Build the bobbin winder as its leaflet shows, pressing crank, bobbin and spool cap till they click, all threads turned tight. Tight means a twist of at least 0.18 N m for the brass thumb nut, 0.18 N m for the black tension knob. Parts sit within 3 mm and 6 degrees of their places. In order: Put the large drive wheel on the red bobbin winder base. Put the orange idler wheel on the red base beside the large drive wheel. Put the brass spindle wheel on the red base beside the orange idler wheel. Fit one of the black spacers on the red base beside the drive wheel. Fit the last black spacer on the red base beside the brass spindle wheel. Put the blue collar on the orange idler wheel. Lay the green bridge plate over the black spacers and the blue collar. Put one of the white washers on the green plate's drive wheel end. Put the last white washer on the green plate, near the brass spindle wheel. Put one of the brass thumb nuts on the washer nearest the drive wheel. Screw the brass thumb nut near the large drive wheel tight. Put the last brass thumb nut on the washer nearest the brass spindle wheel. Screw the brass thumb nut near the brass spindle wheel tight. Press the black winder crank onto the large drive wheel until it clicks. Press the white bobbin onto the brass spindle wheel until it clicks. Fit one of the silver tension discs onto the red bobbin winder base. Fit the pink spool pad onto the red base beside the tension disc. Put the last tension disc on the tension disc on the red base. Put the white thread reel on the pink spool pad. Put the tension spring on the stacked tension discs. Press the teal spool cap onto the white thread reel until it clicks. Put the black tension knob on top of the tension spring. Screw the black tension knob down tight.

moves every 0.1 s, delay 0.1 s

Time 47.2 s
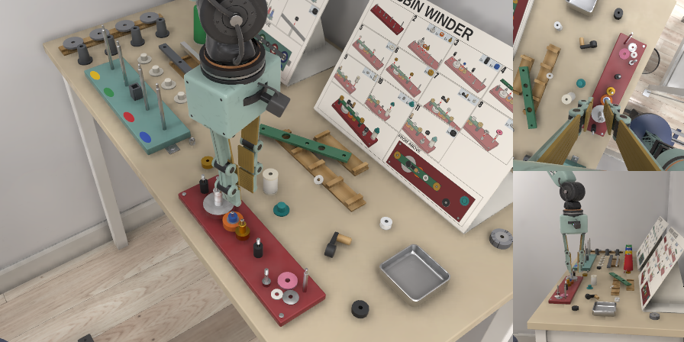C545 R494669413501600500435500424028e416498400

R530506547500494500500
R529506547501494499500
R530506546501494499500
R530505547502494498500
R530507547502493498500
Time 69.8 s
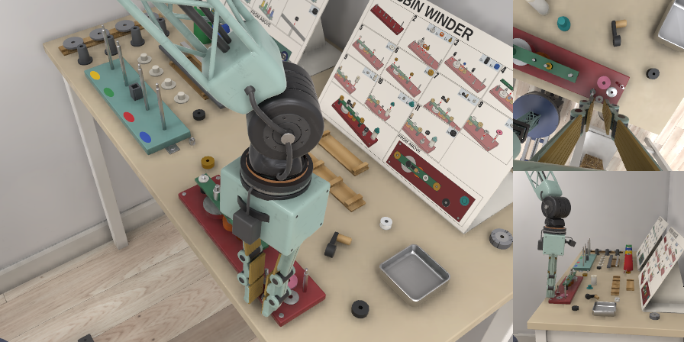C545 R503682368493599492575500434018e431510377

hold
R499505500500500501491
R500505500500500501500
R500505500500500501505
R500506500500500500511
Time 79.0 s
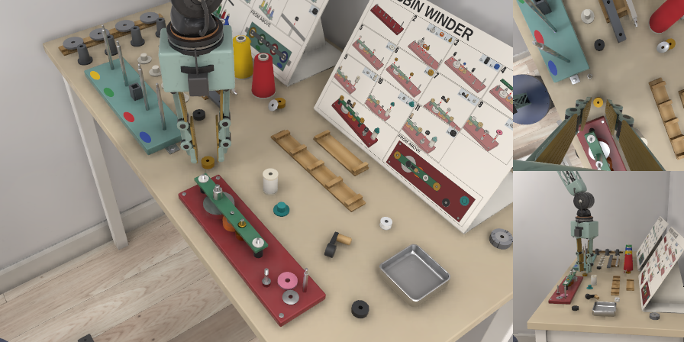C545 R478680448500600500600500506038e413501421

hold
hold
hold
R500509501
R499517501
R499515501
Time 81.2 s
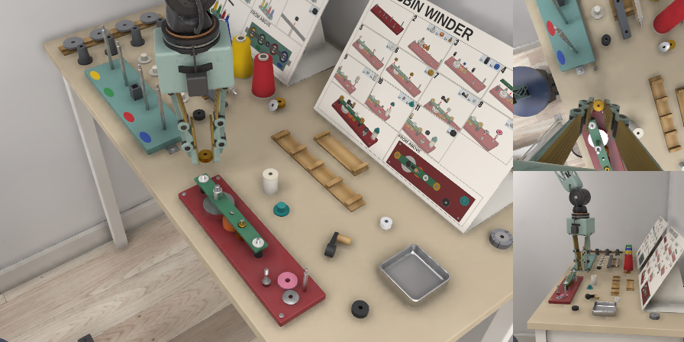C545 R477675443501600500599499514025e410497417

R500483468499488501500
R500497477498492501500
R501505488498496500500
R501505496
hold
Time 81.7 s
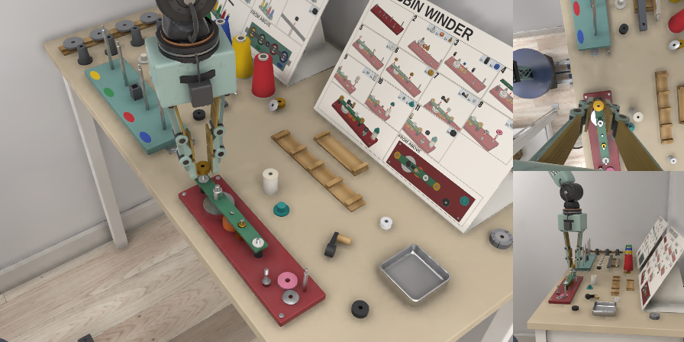C545 R477669428500600501595500531025e407492407

hold
R499502500
R499504500
R499508500
R500511500
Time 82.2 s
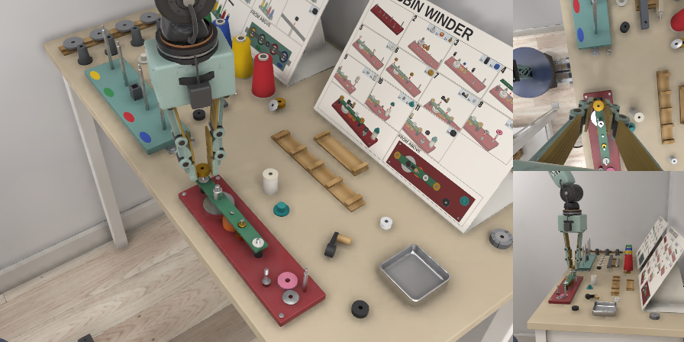C545 R477671428500600500595500531025e407493408

R500508500
hold
hold
hold
R500501500500516500500
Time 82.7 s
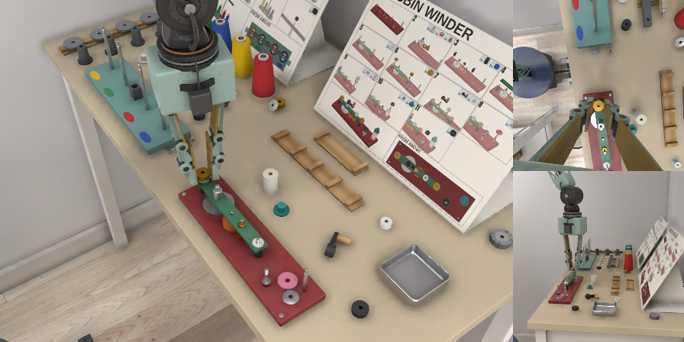C545 R477673428500600500595500531025e409494408

R500501500500533500500
R500501500500541500500
R500501500500541500500
R500501500500541500500
R500501500500541500500
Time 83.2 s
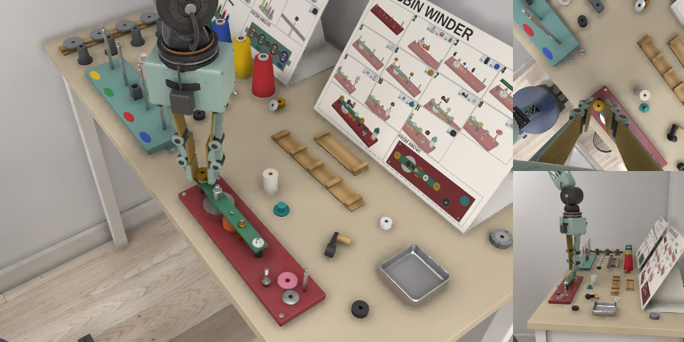C545 R477673428500600500596500471025e409494408

R500500500500541500500
R500500500500541500500
R500500500500541500500
R500500500500540500500
R500500500500540500500
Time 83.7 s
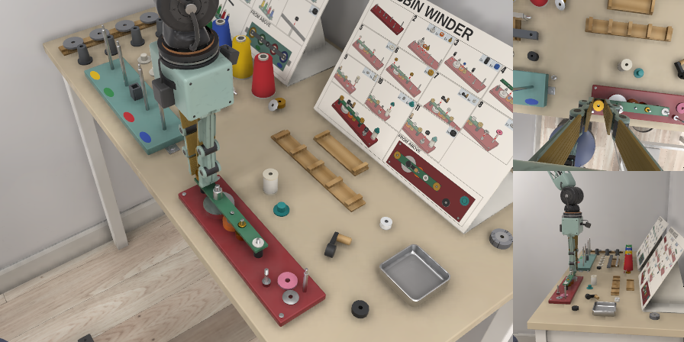C545 R477673428500600500548500412025e409495408

R500500500500540500500
R500500500500540500500
R500500500500540500500
R500500500500540500500
R500500500500540500500
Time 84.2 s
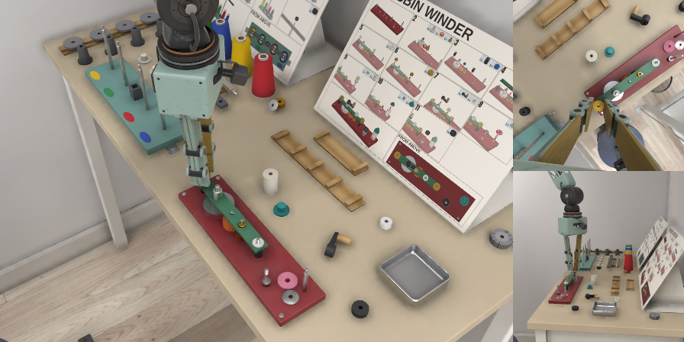C545 R477673428500600500482500402025e409495408

R500500500500541500500
R500500500500541500500
R500500500500540500500
R500500500500540500500
R500500500500540500500
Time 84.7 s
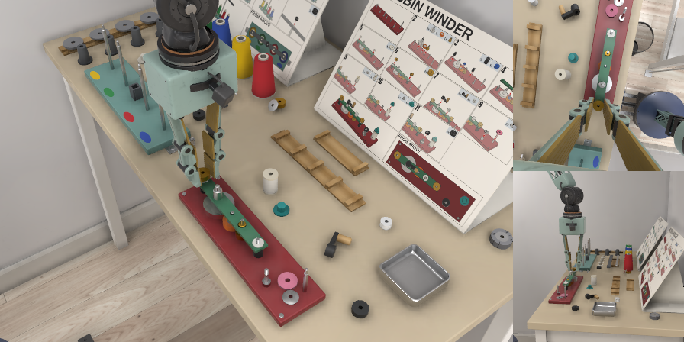C545 R477673428500600500419500442025e409495408

R500500500500540500500
R500500500500541500500
R500500500500541500500
R500500500500540500500
R500500500500540500500
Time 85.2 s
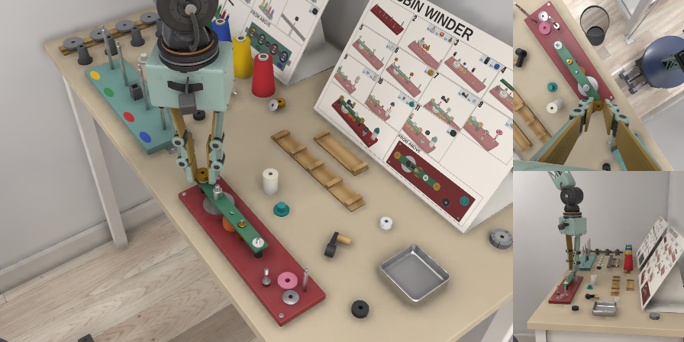C545 R477674428500600500402500522025e409495408

R500500500500540500500
R500500500500540500500
R500500500500541500500
R500500500500535500500
R500500500500519500500
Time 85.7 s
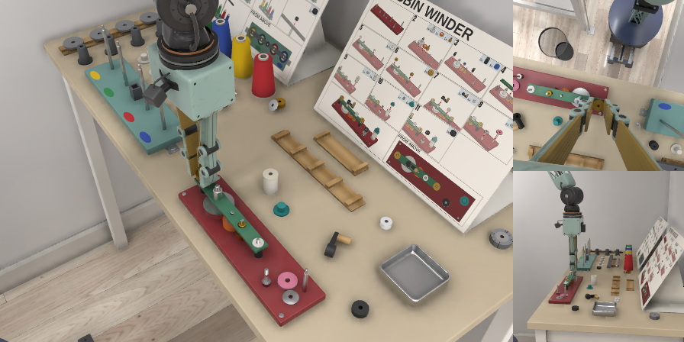C545 R477674428500600500444500583025e409495408

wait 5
R500499500
hold
hold
R500499500500501500510
R500499500500501500508
hold
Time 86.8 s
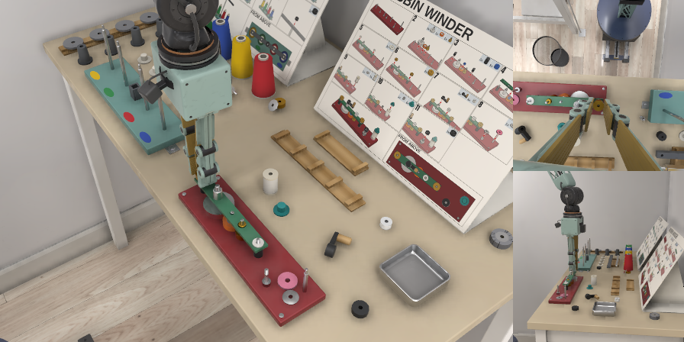C545 R477674428500600500453500588025e409495408

hold
hold
hold
R500500500500493500500
R500500500500477500500
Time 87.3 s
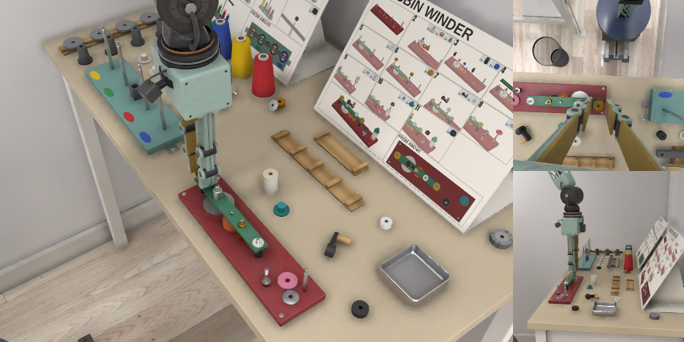C545 R477673428500600500452500588034e409494408

R500500500500464500500
R500500500500459500500
R500500500500459500500
R500500500500459500500
R500500500500459500500
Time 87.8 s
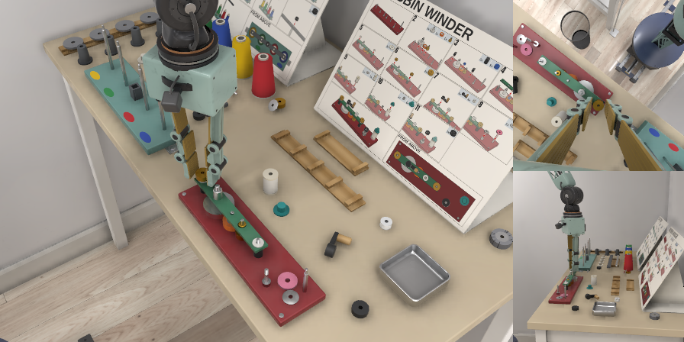C545 R477673428500600500407500538034e409494408

R500500500500458500500
R500500500500458500500
R500500500500459500500
R500500500500459500500
R501500500500458500500
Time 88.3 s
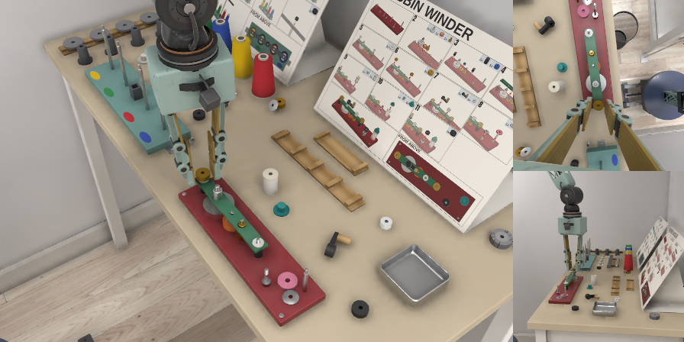C545 R477673428500600500408500461034e409494408

R501500500500458500500
R500500499500459500500
R500500500500459500500
R500500500500459500500
R500500500500459500500
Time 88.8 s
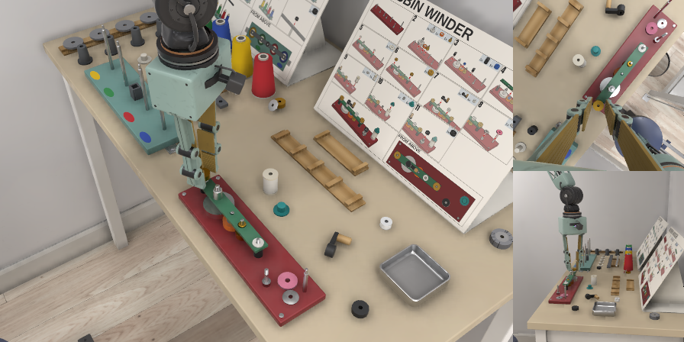C545 R477673428500600500462500407034e409494408

R500500500500459500500
R500500500500459500500
R500500500500459500500
R500500500500458500500
R500500500499458500500
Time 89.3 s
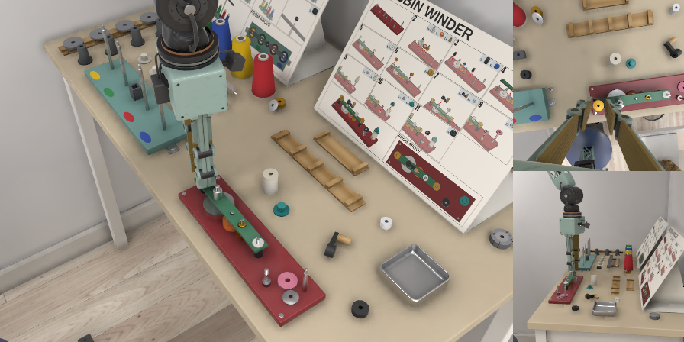C545 R477673428500600501531500405034e409494408

R500500500499459500500
R500500500500459500500
R500500500500459500500
R500500500500459500500
R500500500500459500500
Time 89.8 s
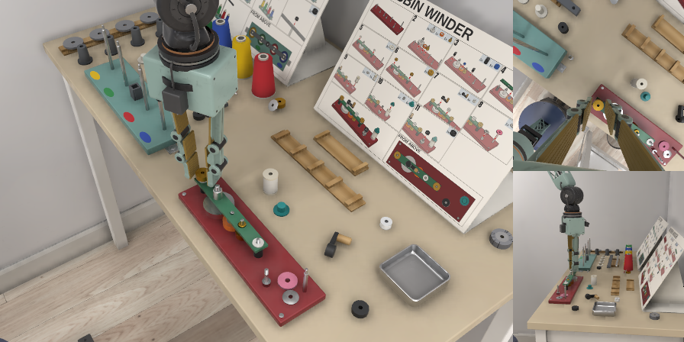C545 R477673428500600500592500462034e409494408

R500500499500459500500
R500500500500458500500
R500500500500458500500
R500500500500459500500
R500500500500459500500
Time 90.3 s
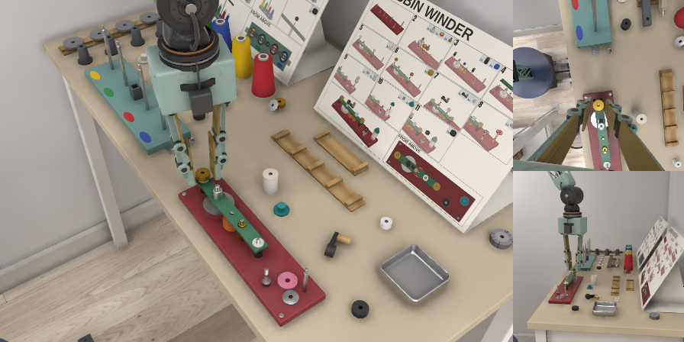C545 R477673428500600500592500538034e409494408

R500500500500459500500
R500500500500459500500
R500500500500459500500
R500500500500458500500
R500500500500458500500
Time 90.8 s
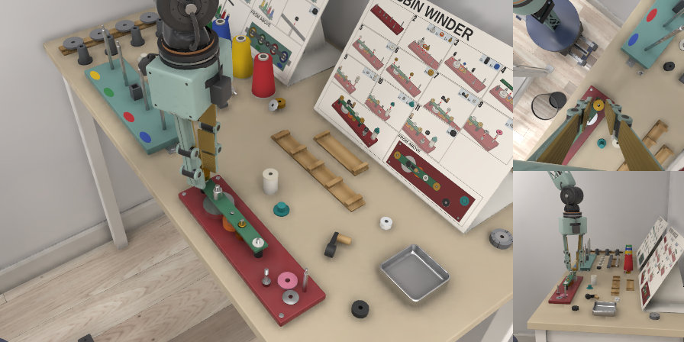C545 R477673428500600500539500592034e409494408

R500500500500460500500
R500500500500473500500
R500500500500489500500
hold
R500500500500501500480
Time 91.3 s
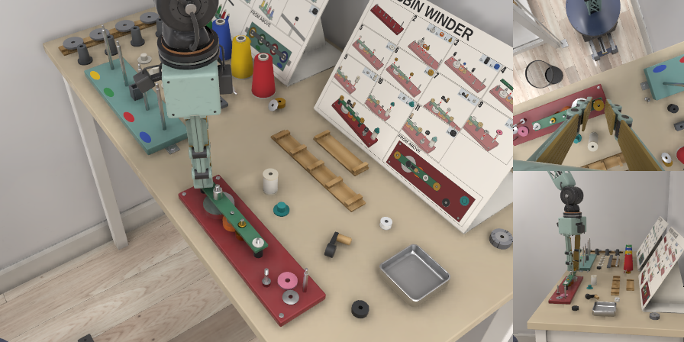C545 R477673428500600500491500600034e409494408

hold
hold
hold
hold
hold
R500500500500517500500
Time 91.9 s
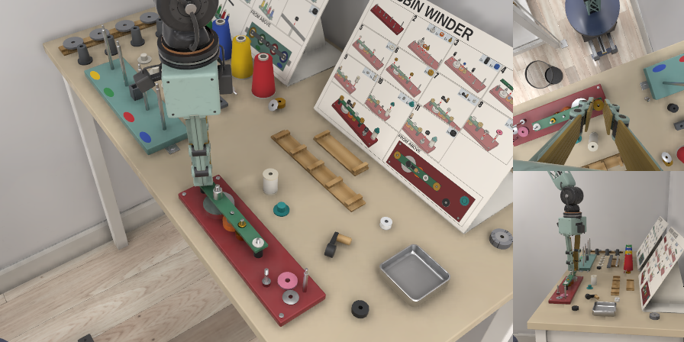C545 R477673428500600500492500600025e409494408

R500500500500533500500
R500500500500540500500
R500500500500540500500
R500500500500540500500
R500500500500540500500
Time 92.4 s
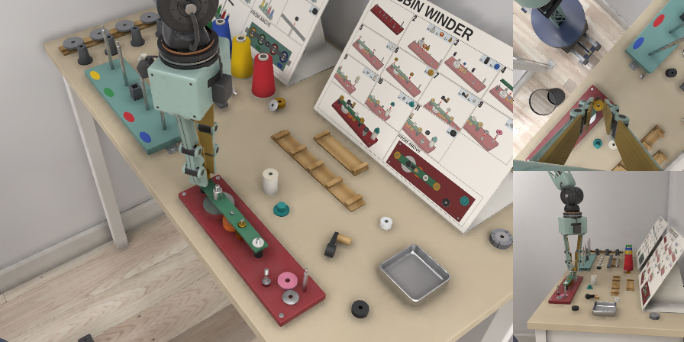C545 R477673428500600500545500589024e409494408

R500500500500539500500
R500499500500540500500
R500499500500541500500
R500499500500541500500
R500499500500541500500
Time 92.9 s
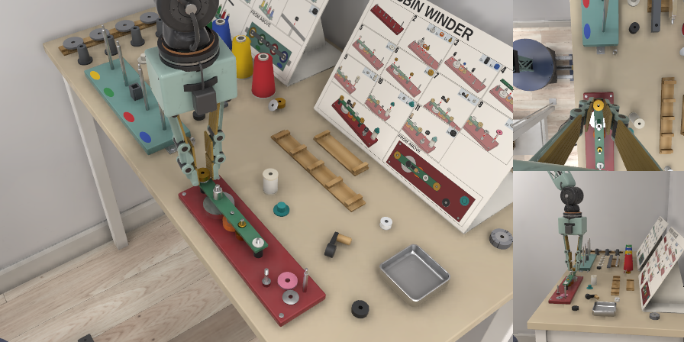C545 R477673428500600500594500534024e409495408

R500499500500540500500
R500499500500540500500
R500499500500540500500
R500499500500540500500
R500499500500540500500
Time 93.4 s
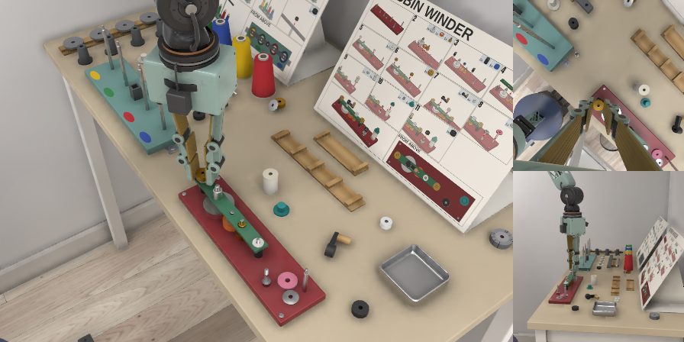C545 R477673428500600500592500460024e409495408

R500499500500540500500
R500499500500540500500
R500499500500540500500
R500499500500540500500
R500499500500539500500
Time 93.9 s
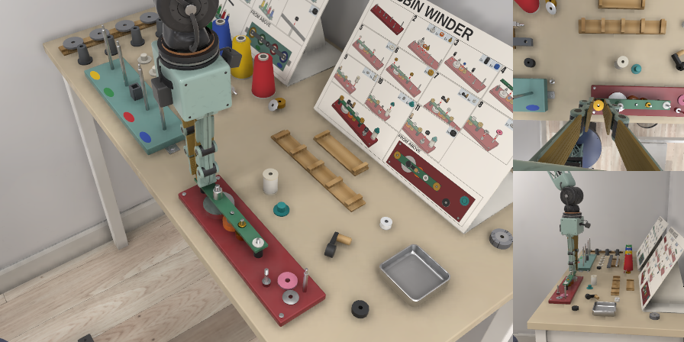C545 R477674428500600500539500408024e409495408

R500499500500539500500
R500499500500540500500
R500499500500540500500
R500499500500540500500
R500499500500540500500
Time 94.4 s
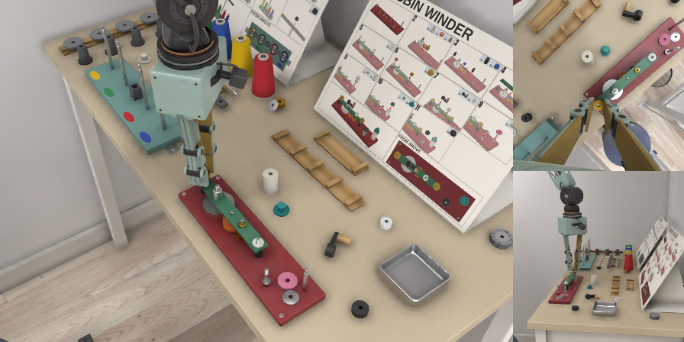C545 R477674428500600500473500404024e409494408

R500499499500540500500
R500499499500541500500
R500499499500541500500
R500499500500541500500
R500499499500540500500
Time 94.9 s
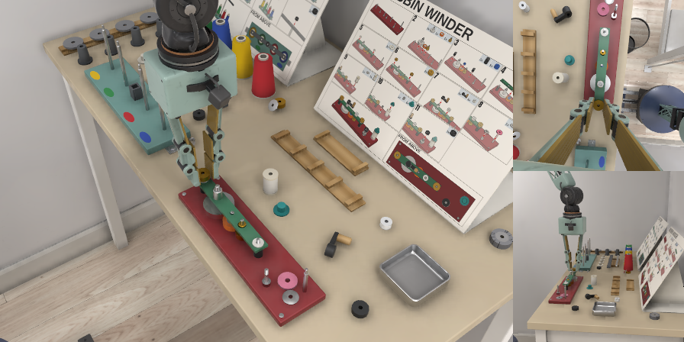C545 R477674428500600500410500456024e409494408

R500499499500540500500
R500499499500540500500
R500499499500540500500
R500499499500540500500
R500499499500540500500
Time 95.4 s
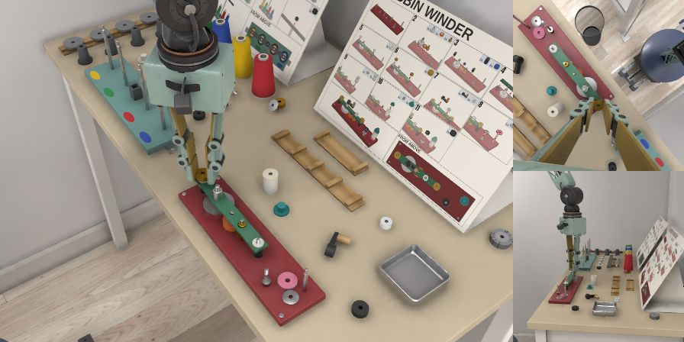C545 R477674428500600500405500530024e409494408

R500499499500539500500
R500499499500539500500
R500499499500535500500
R500499499500520500500
R500499499500506500500
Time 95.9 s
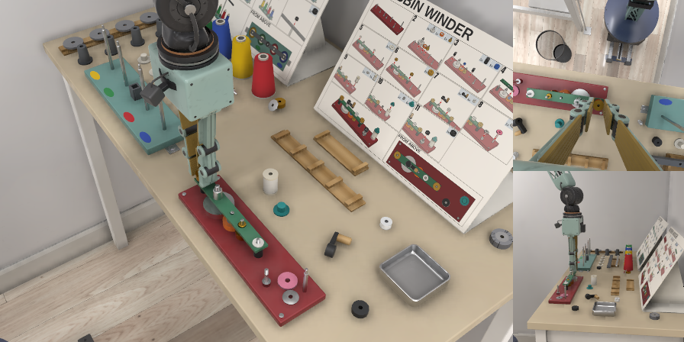C545 R477674428500600500448500586024e409494408

hold
hold
R500499499500499500510
hold
hold
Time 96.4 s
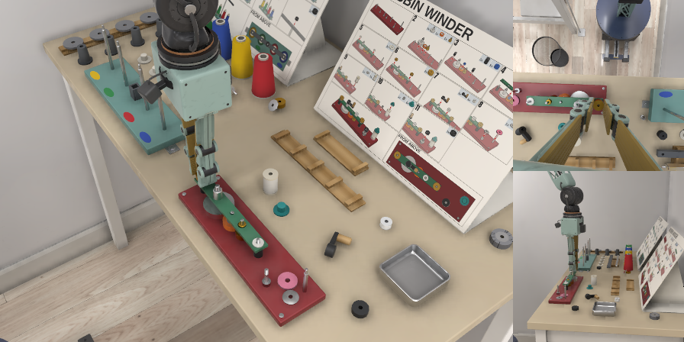C545 R477674428500600500453500588026e409494408

hold
R500500501500495500500
R500500501500480500500
R500500500500465500500
R500500499500458500500
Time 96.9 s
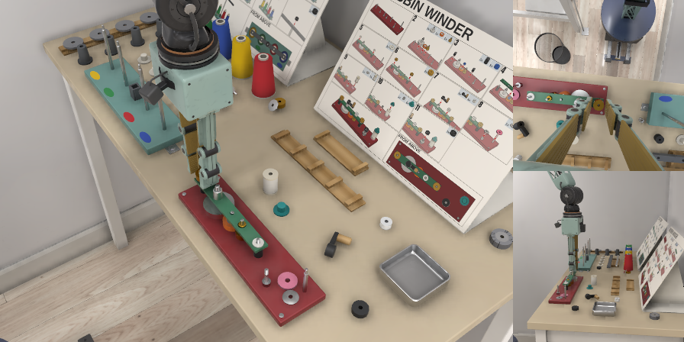C545 R477673428500600500442500582034e409494408

R500500500500458500500
R500500500500459500500
R500500500500459500500
R500500500500458500500
R500500500500458500500
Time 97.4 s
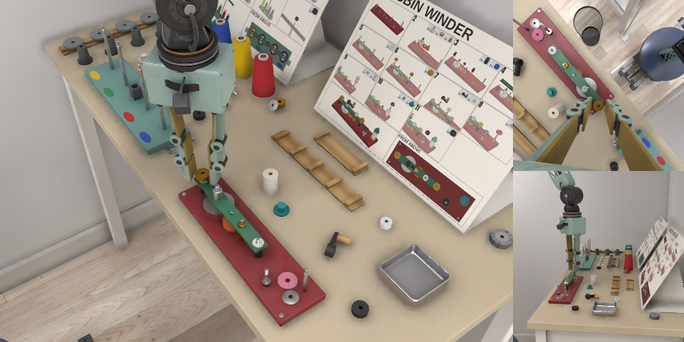C545 R477673428500600500401500517034e409494408

R500500500500458500500
R500500500500459500500
R500500500500459500500
R500500500500459500500
R500500500500459500500
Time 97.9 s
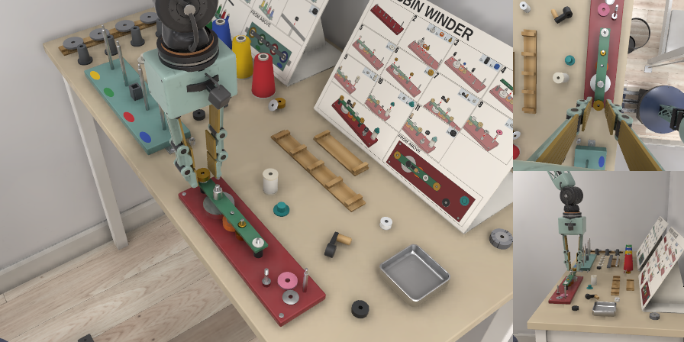C545 R477673428500600500418500442034e409494408

R500500500500459500500
R500500500500458500500
R500500500500459500500
R500500500499459500500
R500500500499459500500
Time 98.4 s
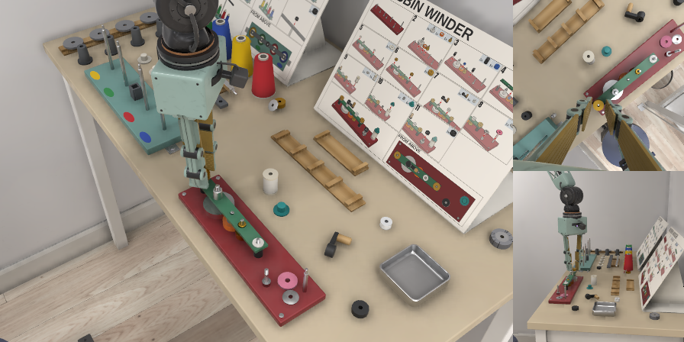C545 R477673428500600501483501401034e409494408

R500500500500458500500
R500500500500459500500
R500500500500459500500
R500500500500459500500
R500500499500459500500
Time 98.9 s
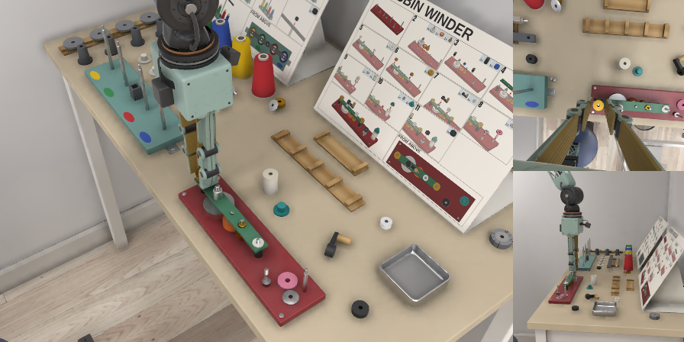C545 R477673428500600500557500418034e409494408

R500500500500459500500
R500500500500459500500
R500500500500459500500
R500500500500458500500
R500500500500458500500
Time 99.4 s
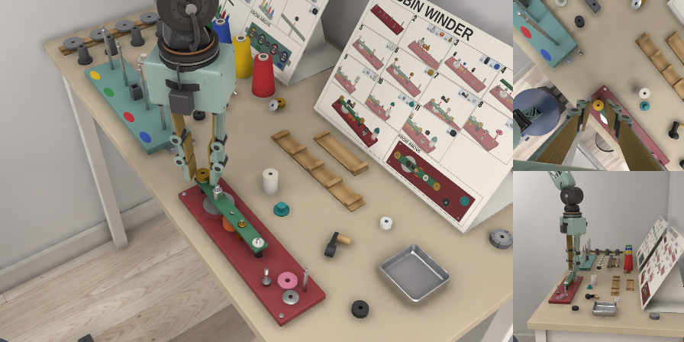C545 R477673428500600500598500482034e409494408

R500500500500459500500
R500500500500459500500
R500500500500459500500
R500500500500459500500
R500500500500459500500
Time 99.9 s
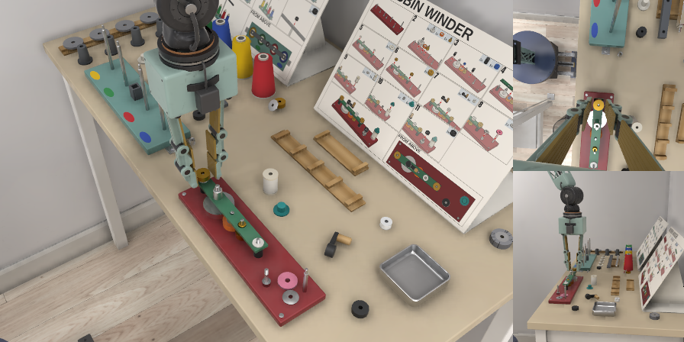C545 R477673428500600500582500557034e409494408

R500500500500459500500
R500500500500464500500
R500500500500479500500
hold
hold
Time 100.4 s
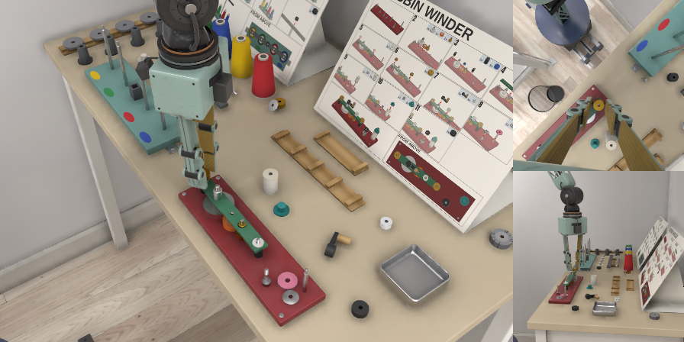C545 R477673428500600500531500595034e409494408

R500499500500501500480
hold
R500500500
hold
hold
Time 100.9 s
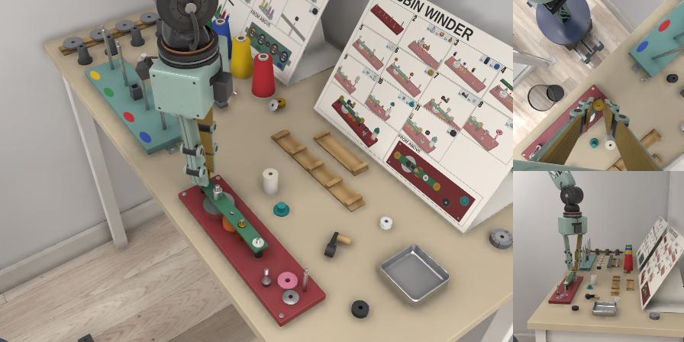C545 R477673428500600500531500595024e409494408

hold
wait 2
R500500500500517500500
R500500500500535500500
R500500500500541500500
R500500500500541500500
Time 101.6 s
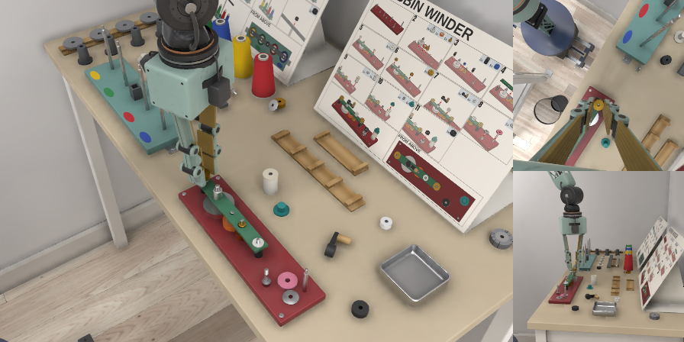C545 R477673428500600500554500584024e409494408

R500500500500541500500
R500500500500541500500
R500500500500541500500
R500500500500542500500
R500500500500542500500
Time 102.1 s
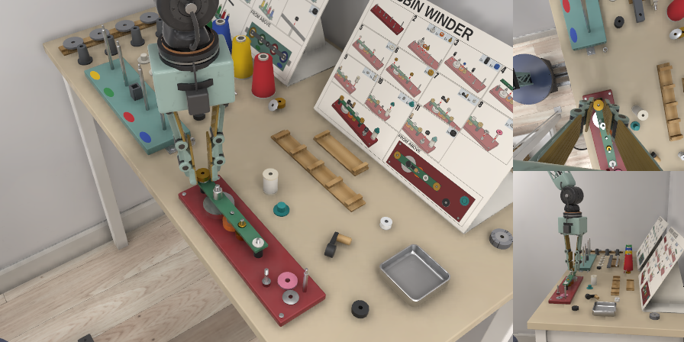C545 R477673428500600500599500514024e409494408

R500500500500541500500
R500500500500541500500
R500500500500541500500
R500500500500541500500
R500500500500542500500
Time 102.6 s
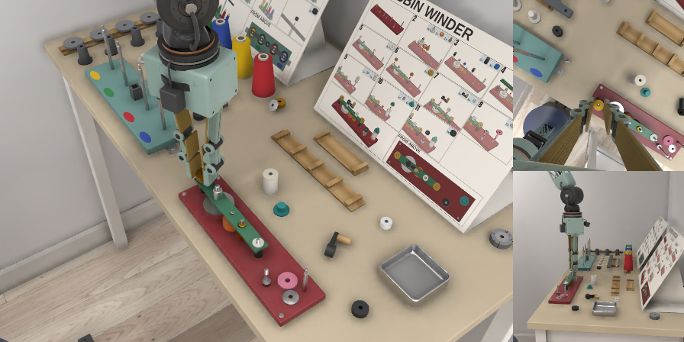C545 R477673428500600500580500441024e409494408

R500500500500542500500
R500500500500541500500
R500500500500541500500
R500500500500541500500
R500500500500541500500
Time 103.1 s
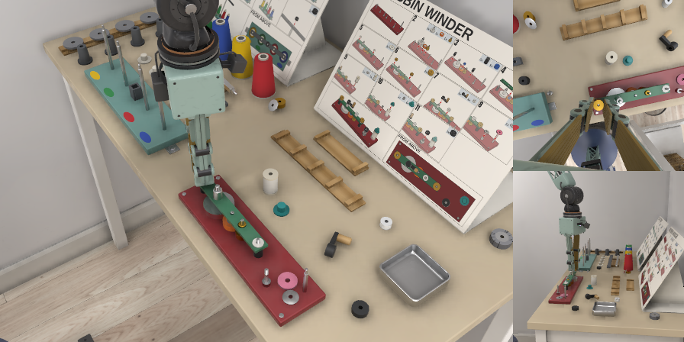C545 R477673428500600500515500401024e409494408

R500500500500541500500
R500500500500541500500
R500500500500542500500
R500500499500542500500
R500500499500541500500
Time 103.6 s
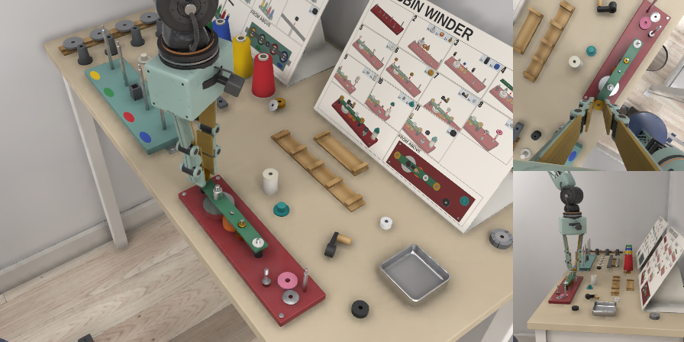C545 R477673428500600500440500420024e409494408

R500500499500541500500
R500500500500541500500
R500500499500541500500
R500500499500541500500
R500500499500541500500
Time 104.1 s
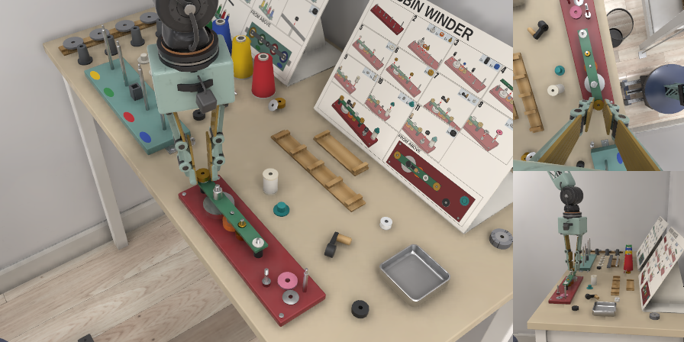C545 R477673428500600500401500484024e409494408

R500500499500541500500
R500500499500542500500
R500500499500542500500
R500500499500541500500
R500500499500541500500
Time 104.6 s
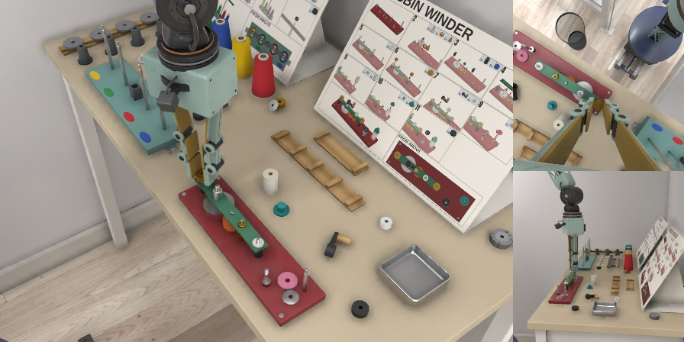C545 R477673428500600500419500558024e409494408

R500500499500539500500
R500500499500524500500
hold
R500500499500501500500
hold
